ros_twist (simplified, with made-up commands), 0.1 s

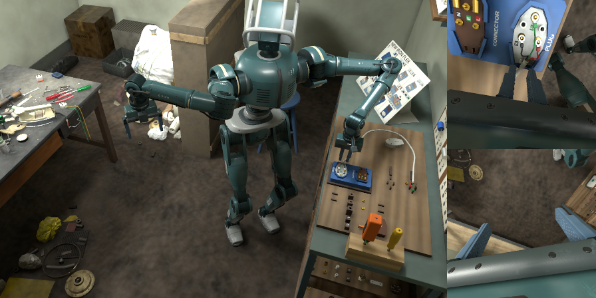R 164 -571 345, 0 0 -100, 0 100 0, 110. L 355 253 83, 1 0 -100, -65 -76 -1, 20. Base. Camera 1252 -659 1253, -68 25 -69, 35 94 0

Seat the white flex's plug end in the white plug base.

right_twist: {linear: {x: 0.000, y: 0.000, z: 0.000}, angular: {x: 0.00, y: 0.00, z: 0.00}}
right_gripper: {position: 0.110}
left_twist: {linear: {x: -0.021, y: 0.033, z: 0.003}, angular: {x: 0.00, y: 0.00, z: -0.72}}
left_gripper: {position: 0.020}
cmd_vel: {linear: {x: 0.000, y: 0.000}, angular: {z: 0.00}}
